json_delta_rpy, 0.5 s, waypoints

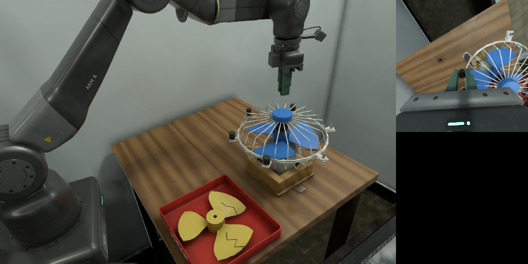R 751 92 213, 0 0 -100, -18 -98 0, 17. Camera 308 -524 571, 22 81 -55, 94 -33 -11

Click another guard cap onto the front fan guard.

{"arm": {"position": {"x": 42.9, "y": -126.5, "z": 3.4}, "rotation": {"roll": -0.1, "pitch": -0.1, "yaw": -6.7}, "grip": 0.14}}
